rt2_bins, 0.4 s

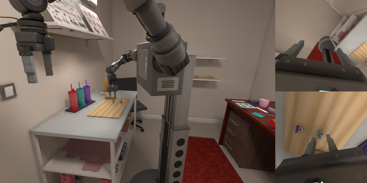R 296 -546 915, -1 0 -100, 97 26 -1, 36. L 548 320 1300, 0 0 -100, 0 -100 0, 110. Base. Camera 350 805 1380, -22 -93 -28, -98 22 2

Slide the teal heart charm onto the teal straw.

0 128 128 118 128 128 132 172 128 128 128 128 128 128 0 128 128 128
